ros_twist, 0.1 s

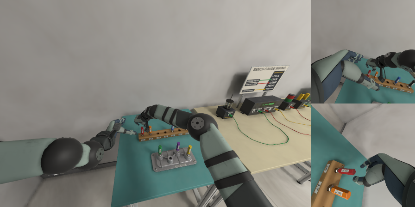R 692 -18 136, 32 -19 -93, 50 86 0, 20, tips 13 17 105, 13 62 106, 5 36 62, -9 34 55. L 504 40 312, 46 -74 -49, -86 -50 -4, 81, tips 13 10 103, 18 -89 104, 3 -89 105, -11 -90 102. Base. Camera 144 -15 643, 84 -16 -52, -18 -98 0

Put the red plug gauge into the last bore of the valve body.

right_twist: {linear: {x: -0.003, y: -0.001, z: -0.020}, angular: {x: 0.00, y: 0.00, z: 0.00}}
right_gripper: {position: 0.020}
right_thumb: {thumb_x: 0.000, thumb_y: 0.000, thumb_z: 0.000}
right_index: {index_x: 0.000, index_y: 0.000, index_z: 0.000}
right_middle: {middle_x: 0.000, middle_y: 0.000, middle_z: 0.000}
right_ring: {ring_x: 0.000, ring_y: 0.000, ring_z: 0.000}
left_twist: {linear: {x: 0.000, y: 0.000, z: 0.000}, angular: {x: 0.00, y: 0.00, z: 0.00}}
left_gripper: {position: 0.081}
left_thumb: {thumb_x: 0.000, thumb_y: 0.000, thumb_z: 0.000}
left_index: {index_x: 0.000, index_y: 0.000, index_z: 0.000}
left_middle: {middle_x: 0.000, middle_y: 0.000, middle_z: 0.000}
left_ring: {ring_x: 0.000, ring_y: 0.000, ring_z: 0.000}
cmd_vel: {linear: {x: 0.000, y: 0.000}, angular: {z: 0.00}}
